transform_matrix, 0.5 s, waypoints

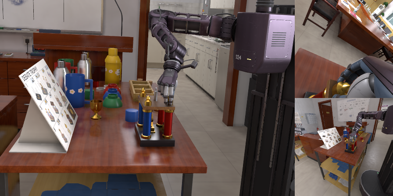R 413 -39 930, 0 -1 -100, 69 73 -1, 18, tips 13 23 104, 20 54 104, 5 54 106, -8 35 47, -18 35 43. Base. Camera 1051 1065 1245, -43 -87 -23, -90 43 5
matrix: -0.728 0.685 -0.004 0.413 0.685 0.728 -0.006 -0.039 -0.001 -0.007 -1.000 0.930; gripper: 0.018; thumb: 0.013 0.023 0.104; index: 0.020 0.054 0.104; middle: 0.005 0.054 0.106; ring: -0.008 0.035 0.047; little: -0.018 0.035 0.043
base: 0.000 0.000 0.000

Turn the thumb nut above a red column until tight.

matrix: -0.737 0.676 -0.002 0.413 0.676 0.737 -0.001 -0.039 0.001 -0.002 -1.000 0.930; gripper: 0.027; thumb: 0.013 0.018 0.104; index: 0.019 0.059 0.105; middle: 0.005 0.059 0.106; ring: -0.008 0.034 0.048; little: -0.018 0.034 0.043
